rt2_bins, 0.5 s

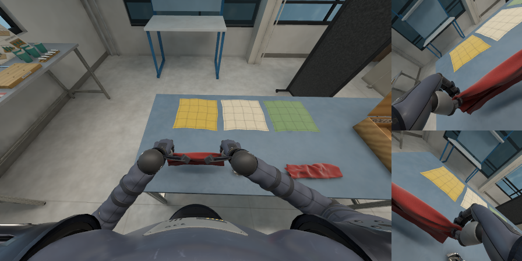R 385 -129 152, 4 0 -100, 100 -1 4, 0, tips 16 43 123, 21 57 125, 4 55 125, -13 51 121, -27 52 109. L 388 117 151, 4 0 -100, -100 1 -4, 0, tips 16 -43 123, 21 -57 126, 4 -55 125, -13 -50 122, -28 -52 110. Base. Head 0 54. Camera 122 0 716, 58 0 -81, 0 -100 0

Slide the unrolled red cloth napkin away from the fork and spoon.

0 102 134 112 128 135 127 255 128 128 128 128 128 128 128 128 128 128 128 128 128 128 128 103 134 112 128 135 128 255 128 128 128 128 128 128 128 128 128 128 128 128 128 128 128 128 128 128 128 128
